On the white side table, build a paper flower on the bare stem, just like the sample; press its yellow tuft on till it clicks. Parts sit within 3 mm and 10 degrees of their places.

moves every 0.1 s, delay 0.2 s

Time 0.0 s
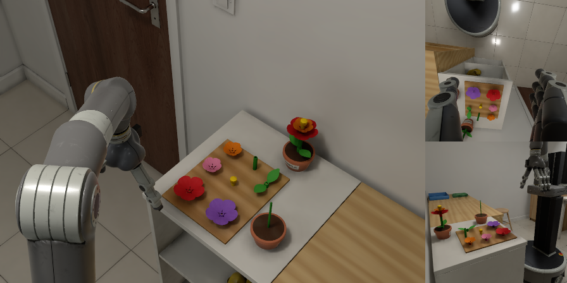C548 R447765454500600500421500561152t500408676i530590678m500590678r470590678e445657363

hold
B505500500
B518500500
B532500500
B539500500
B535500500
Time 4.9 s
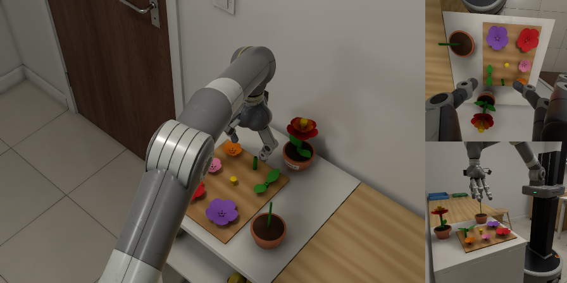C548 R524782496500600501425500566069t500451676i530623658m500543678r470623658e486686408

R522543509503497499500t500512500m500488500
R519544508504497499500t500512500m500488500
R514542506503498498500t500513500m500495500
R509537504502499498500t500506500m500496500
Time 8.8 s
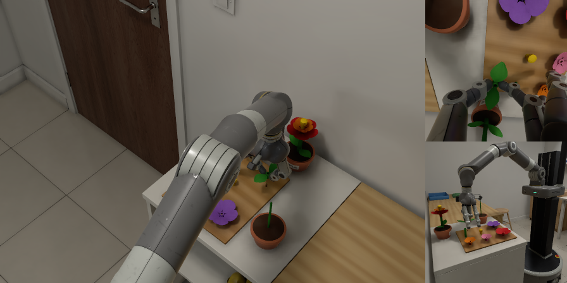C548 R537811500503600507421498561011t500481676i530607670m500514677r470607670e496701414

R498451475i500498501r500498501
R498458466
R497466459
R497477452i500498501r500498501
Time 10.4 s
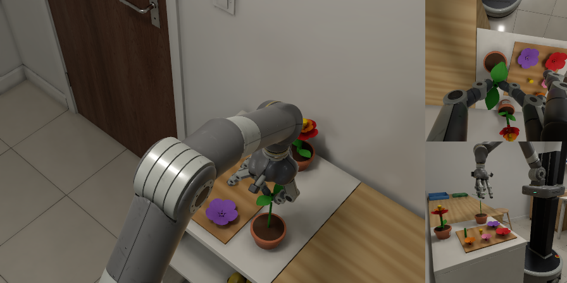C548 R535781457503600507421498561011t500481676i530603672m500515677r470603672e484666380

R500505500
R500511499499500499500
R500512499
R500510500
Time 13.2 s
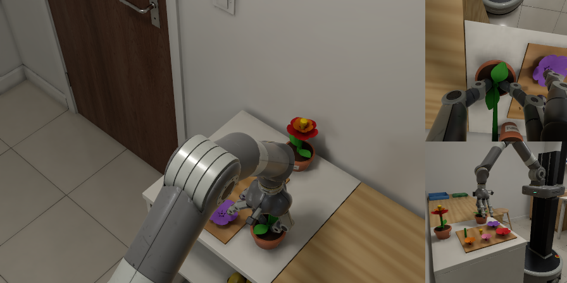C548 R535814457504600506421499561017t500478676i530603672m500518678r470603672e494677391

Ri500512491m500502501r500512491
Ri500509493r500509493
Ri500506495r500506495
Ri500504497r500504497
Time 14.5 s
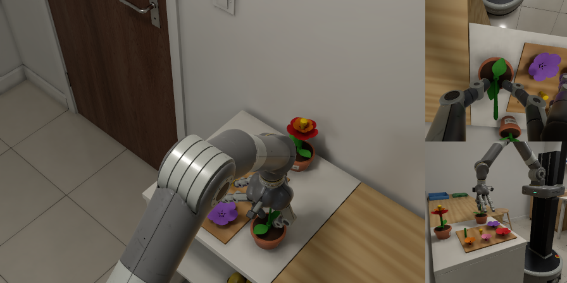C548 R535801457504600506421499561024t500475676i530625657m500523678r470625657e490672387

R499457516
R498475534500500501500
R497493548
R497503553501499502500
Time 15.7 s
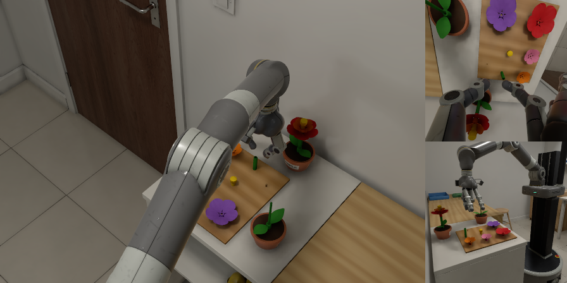C548 R530793507499600508419494559024t500475676i530625657m500523678r470625657e492695412

R499535517
R501525508
R501514502
R500506500
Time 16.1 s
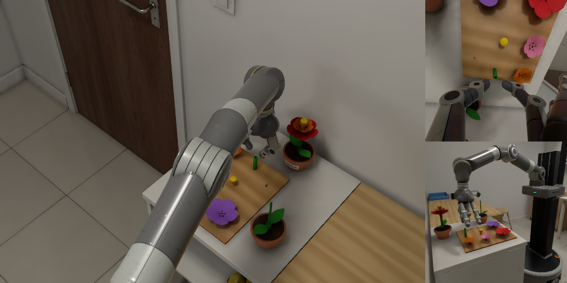C548 R530809518498600509419493559024t500475676i530625657m500523678r470625657e493715423

hold
hold
hold
hold
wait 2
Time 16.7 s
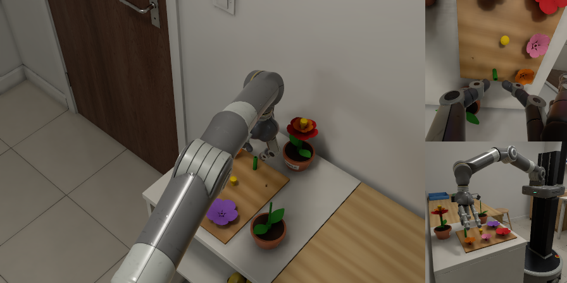C548 R530810518498599510419493559024t500475676i530625657m500523678r470625657e494715423

R500507500t500501499m500497499
R500515500t500504499i500496503m500493498r500496503
R500522500t500501500i500500501m500498500r500500501
R500523500t500503500i500498502m500496499r500498502
R500519500500499500500i500502498m500500501r500502498
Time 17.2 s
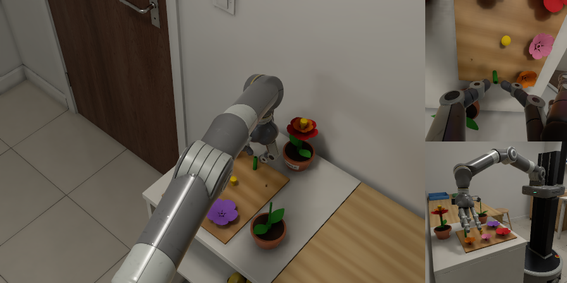C548 R530815518498599510419493559018t500477675i530622658m500519677r470622658e494717424

R501512500i500501500m500497499r500501500
R500506500i500502498m500501501r500502498
hold
R500500500
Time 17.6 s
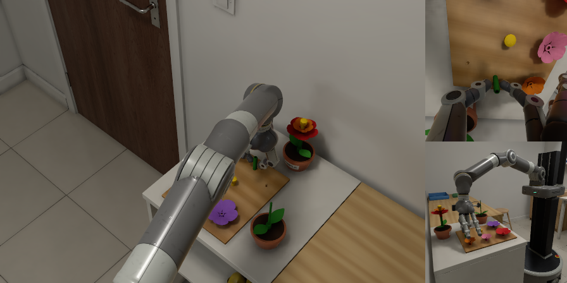C548 R530822518498599510419493558015t500479675i530624657m500517677r470624657e495721425

Rt500503500m500496500
Rt500504501m500495500
Rm500494500
Rt500504500m500494500
Rt500502499i500499501m500496498r500499501
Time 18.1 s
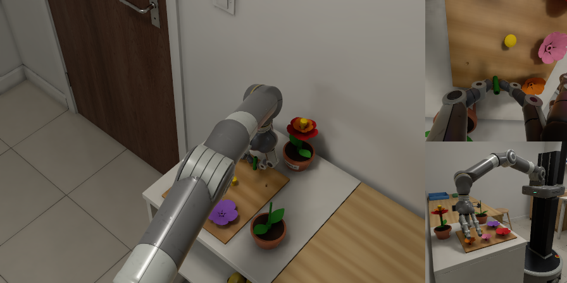C548 R530822518498599510419493558011t500481676i530625657m500515678r470625657e495721425

Rt500504498i500496504m500492496r500496504
Ri500493506r500493506
Rt500506498i500492506m500492497r500492506
Ri500492506r500492506
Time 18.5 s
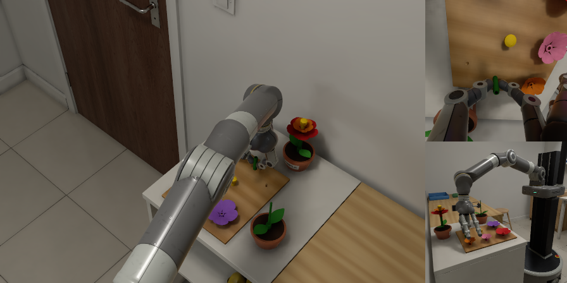C548 R530822518498599510419493558008t500482676i530624658m500514678r470624658e495721425

Ri500492506r500492506
Ri500492505r500492505
R500498500i500492505r500492505
R500491500i500492505r500492505
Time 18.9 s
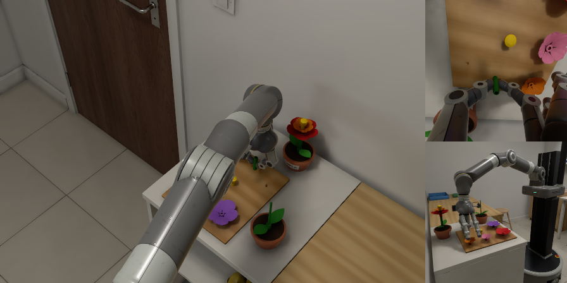C548 R530823518498599510419493558007t500483676i530614665m500513678r470614665e495721425

R500481499
R500467498i500494504r500494504
R500456497
R500451494
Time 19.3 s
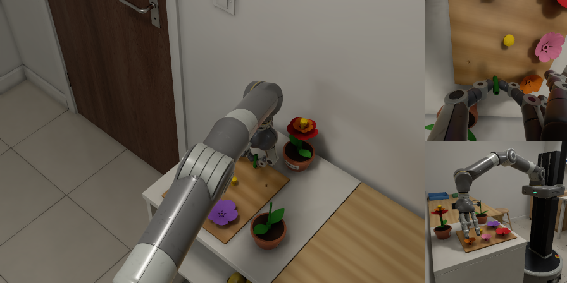C548 R530817518498599510419493558007t500483676i530604672m500513678r470604672e494716424

R501450490
R502452484
R502454477
R502459470
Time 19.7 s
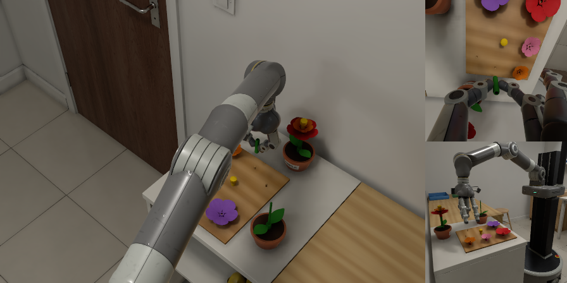C548 R530798515499599510419493558007t500483676i530600674m500513678r470600674e493707420

R502464464
R503471458
R503477454
R503484451
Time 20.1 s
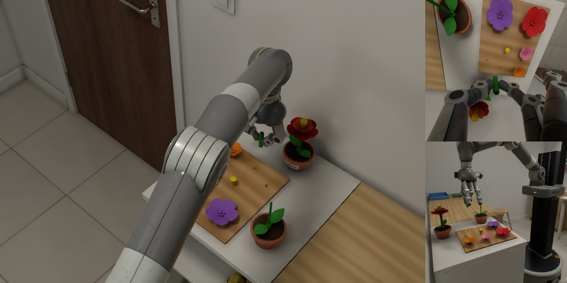C548 R531779503499599511419493558007t500483676i530600674m500513678r470600674e491689408

R503489450
R504494449
R504498449
R503503452
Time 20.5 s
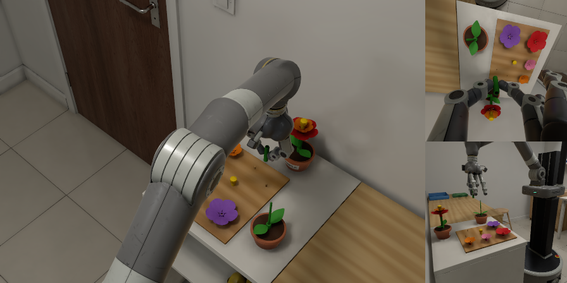C548 R533771479499599511419493558007t500483676i530600674m500513678r470600674e487671388

R503506458
R502509472
R502510486
R501507495
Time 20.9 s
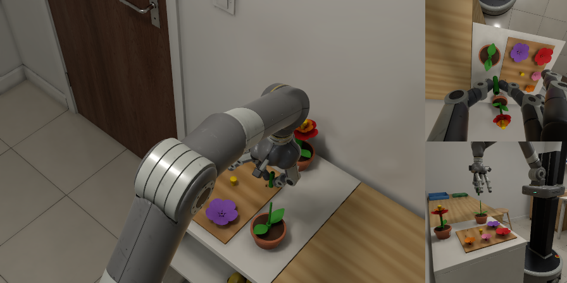C548 R535773459499599511419493558007t500483676i530600674m500513678r470600674e484664377

hold
hold
hold
hold
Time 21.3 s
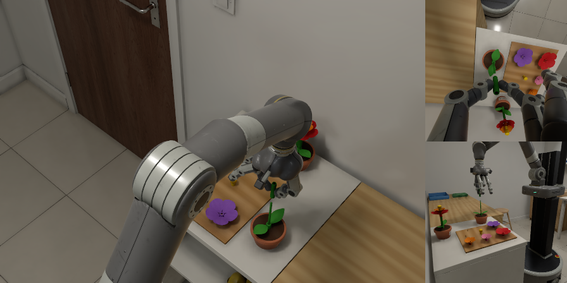C548 R535775457498599510419493558007t500483676i530600674m500513678r470600674e484665377

hold
hold
R499506500
R499512500
R499514500
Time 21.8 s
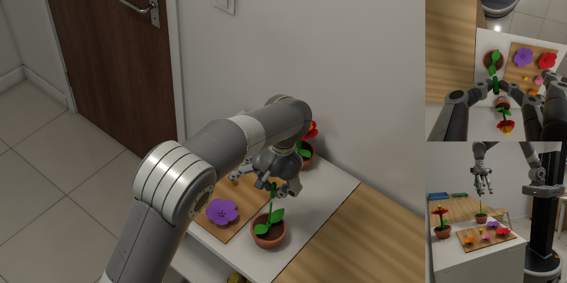C548 R535776457498599510419493558007t500483676i530600674m500513678r470600674e485665377

R500513500
R500511500
R500510500
R499512500
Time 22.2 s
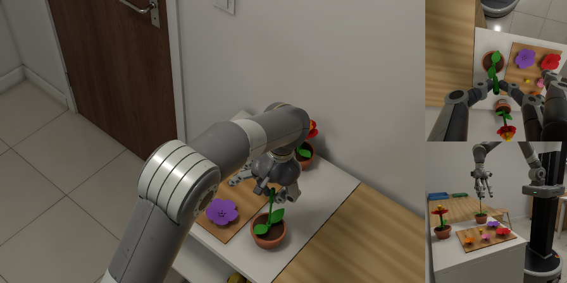C548 R535781457498599510419493558007t500483676i530600674m500513678r470600674e486666378

R499515500
R500517500
R500519500
R500524500
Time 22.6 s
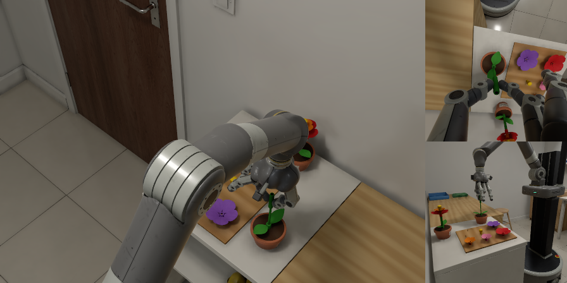C548 R535787457498600510419493558007t500483676i530600674m500513678r470600674e488667380

R500528500
R500528500
R500525500
R499518500
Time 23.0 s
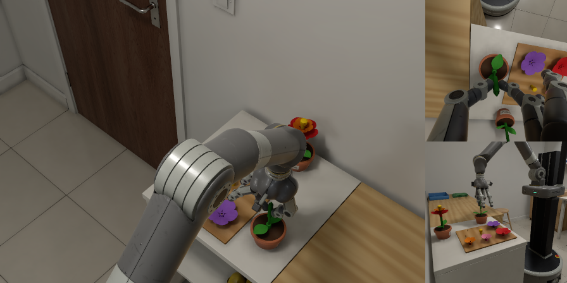C548 R535798457498600510419493558007t500483676i530600674m500513678r470600674e491671383

R500511500
R500505499
hold
R500500500
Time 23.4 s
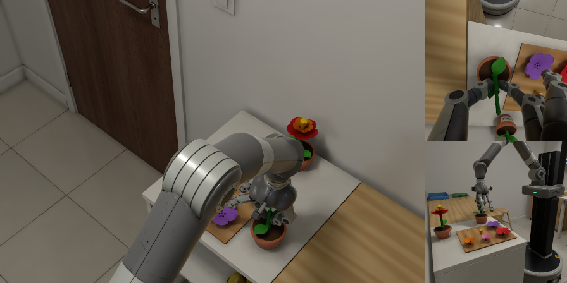C548 R535806457498600510419493558007t500483676i530600674m500513678r470600674e494674386

hold
Rt500504498m500494498
Rt500501499m500498499
R500500500t500499500m500501500
Rt500498500m500502500
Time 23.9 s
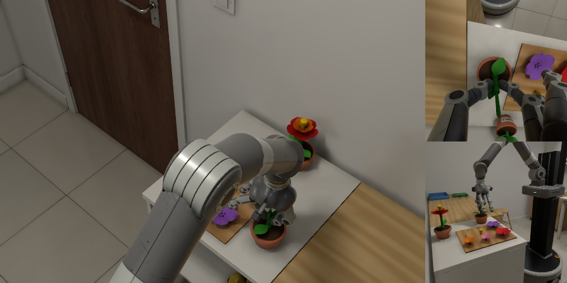C548 R535806457498599510419493558008t500483676i530600674m500514678r470600674e494674386

Rt500497500m500503500
Rt500496500m500504500
Rt500496500i500512493m500505500r500512493
Ri500516490r500516490
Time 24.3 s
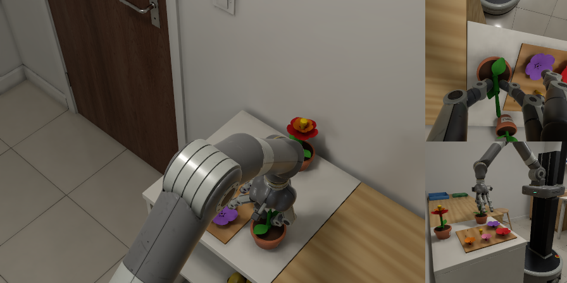C548 R535806457498599510419493558012t500481676i530600674m500516678r470600674e494674386

R500498500i500518487r500518487
R500488500i500512491r500512491
R500475500t500496500i500509493m500505500r500509493
R500460500t500487500i500505496m500513500r500505496
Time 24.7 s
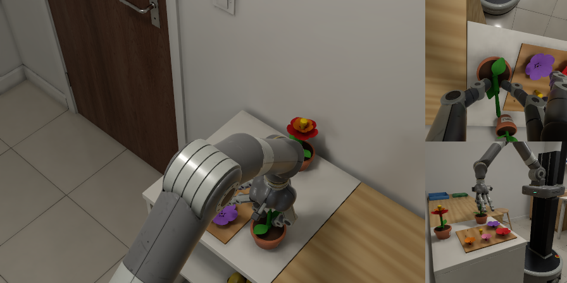C548 R535805457498599510419493558020t500477676i530617663m500521678r470617663e494673385

R498451501t500480500i500502498m500520500r500502498
R491450505t500475500m500525500
R483458512t500472500m500527500
R470476523i500503497r500503497
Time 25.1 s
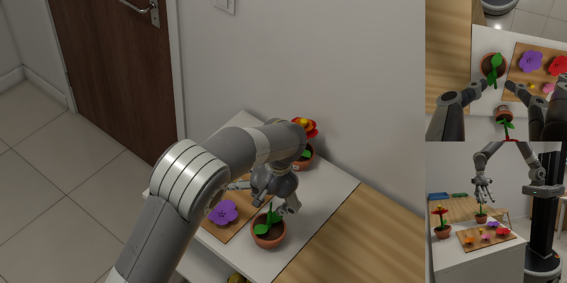C548 R535789457499599510419493558042t500467676i530624658m500532679r470624658e489668381

R460492530498499500500m500511499
R456499533498497500500
R456500532498496500500
R456500532498495499500
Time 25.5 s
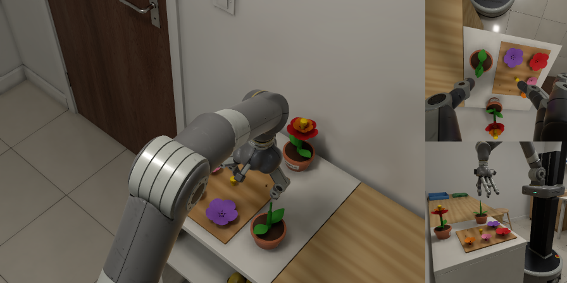C548 R520777468499600509418494557095t500440676i530622659m500559678r470622659e480666383

R456501533497495499500
R456502533497495499500t500499500
R457505531498495500500e487511526
R460515529498495500500
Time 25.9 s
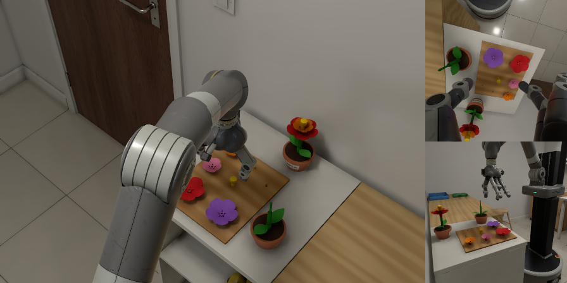C548 R500778482499600505414497551097t500439676i530622659m500560678r470622659e476669393

R465528525498495499500
R477541518498495499500
R487547510499496499500
R495548504500497500500
